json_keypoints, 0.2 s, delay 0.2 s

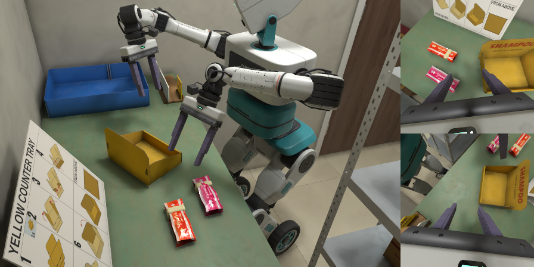R 473 -141 174, -7 30 -95, 97 24 1, 66. L 521 168 107, 52 12 -85, 31 -95 6, 92. Base. Camera 949 835 748, -48 -66 -58, -82 57 3
{"right": {"points": [481.3, -177.5, 288.5, 431.9, -151.3, 174.0, 515.0, -130.8, 174.8]}, "left": {"points": [458.5, 153.8, 208.6, 537.9, 114.7, 110.2, 503.2, 220.7, 103.5]}, "base": [0.0, 0.0, 0.000]}

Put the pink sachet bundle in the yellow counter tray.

{"right": {"points": [481.8, -178.5, 287.8, 431.4, -153.2, 173.5, 514.3, -132.3, 173.6]}, "left": {"points": [465.6, 168.4, 199.0, 550.6, 155.6, 98.3, 485.5, 246.3, 93.8]}, "base": [0.0, 0.1, 0.000]}
